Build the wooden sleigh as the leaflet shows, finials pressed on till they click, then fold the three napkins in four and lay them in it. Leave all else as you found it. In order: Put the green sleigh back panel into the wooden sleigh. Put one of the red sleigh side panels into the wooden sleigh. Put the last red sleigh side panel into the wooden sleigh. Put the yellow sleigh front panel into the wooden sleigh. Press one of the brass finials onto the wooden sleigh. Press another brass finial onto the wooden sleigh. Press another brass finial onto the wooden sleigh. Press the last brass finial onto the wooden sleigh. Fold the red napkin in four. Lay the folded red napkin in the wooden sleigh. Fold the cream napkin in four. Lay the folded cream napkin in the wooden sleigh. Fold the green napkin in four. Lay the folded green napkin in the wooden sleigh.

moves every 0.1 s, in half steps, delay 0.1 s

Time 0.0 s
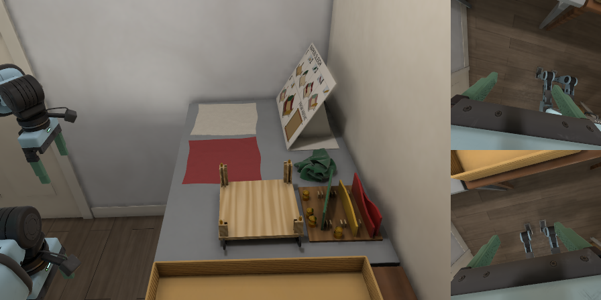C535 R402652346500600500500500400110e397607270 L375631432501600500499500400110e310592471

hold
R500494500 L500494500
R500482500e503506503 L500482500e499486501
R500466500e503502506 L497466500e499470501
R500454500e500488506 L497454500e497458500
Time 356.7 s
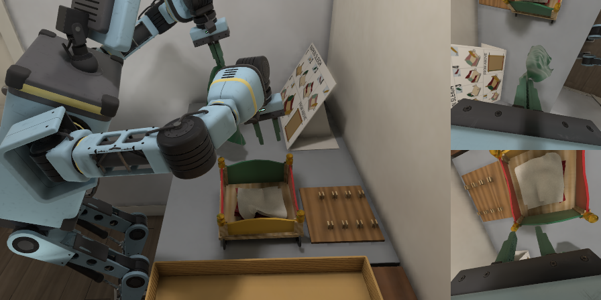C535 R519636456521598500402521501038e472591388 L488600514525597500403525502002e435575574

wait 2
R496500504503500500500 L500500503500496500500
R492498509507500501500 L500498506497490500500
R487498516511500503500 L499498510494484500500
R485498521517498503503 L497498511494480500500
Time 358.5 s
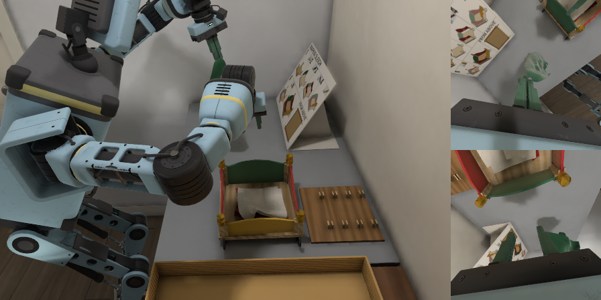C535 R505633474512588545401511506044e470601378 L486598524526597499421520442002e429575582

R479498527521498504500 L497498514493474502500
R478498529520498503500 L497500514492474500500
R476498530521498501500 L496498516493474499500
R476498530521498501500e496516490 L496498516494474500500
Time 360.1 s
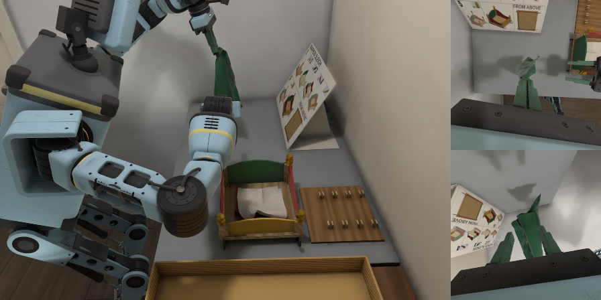C535 R485632498503547588400501503050e468620375 L483597537528596500486503401002e421574591

R485498519516498501500 L497498511494482500500
R490500513510500501500 L499498507497486500500
R493500507506500500500 L500500503
L500500500500498500500
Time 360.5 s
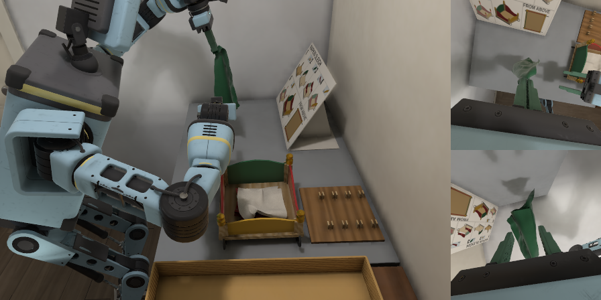C535 R482632502502538592400500502050e467623376 L482596539527596500498500400002e420574591

R500500500
hold
hold
hold
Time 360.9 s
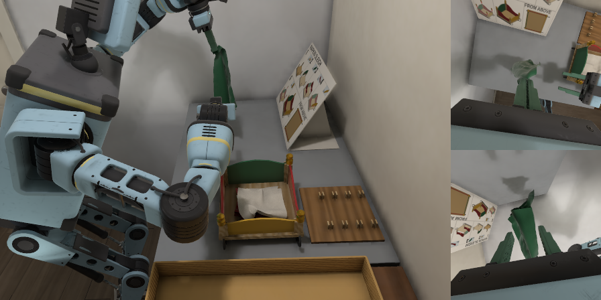C535 R482632502502537593400500502050e467623376 L482596539527596500499500400002e420574591

hold
hold
hold
hold
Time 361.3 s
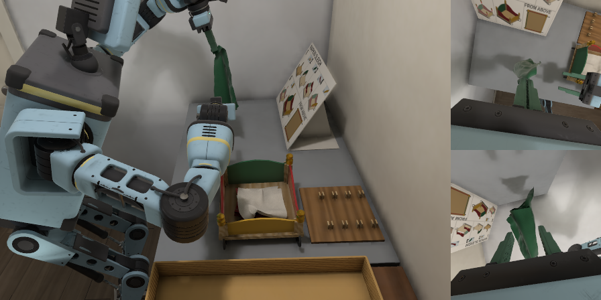C535 R482632502502538593400500502050e467623376 L482596539527596500499500400002e420574591

hold
hold
hold
hold
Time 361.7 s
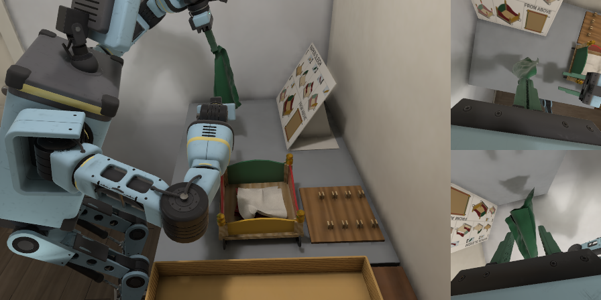C535 R482632502502538593400500502050e467623376 L482596539527596500499500400002e420574591

hold
hold
hold
hold
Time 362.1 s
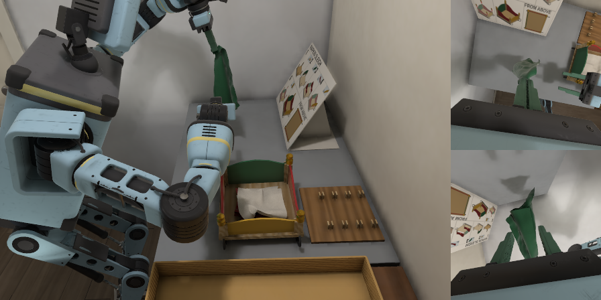C535 R482632502502538593400500502050e467623376 L482596539527596500499500400002e420574591

hold
hold
hold
hold
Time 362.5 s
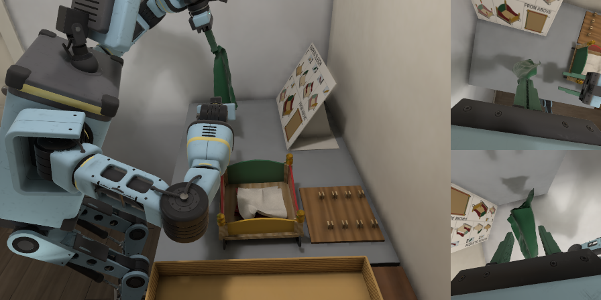C535 R482632502502538593400500502050e467623376 L482596539527596500498500400002e420574591

hold
hold
hold
hold
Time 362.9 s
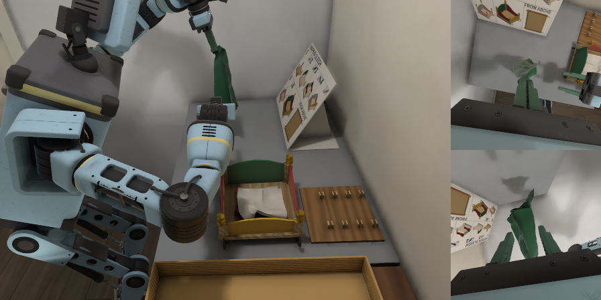C535 R482632502502538593400500502050e467623376 L482596539527596500498500400002e420574591

hold
hold
hold
hold
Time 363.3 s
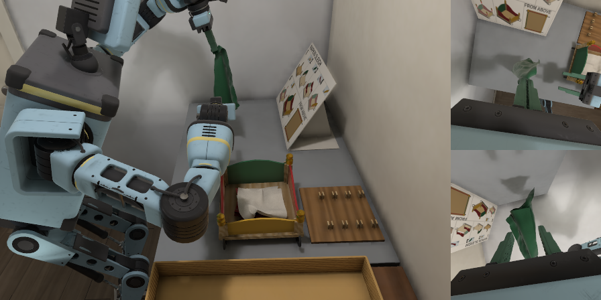C535 R482632502502538593400500502050e467623376 L482596539527596500498500400002e420574591

hold
hold
hold
R507502504500496500500
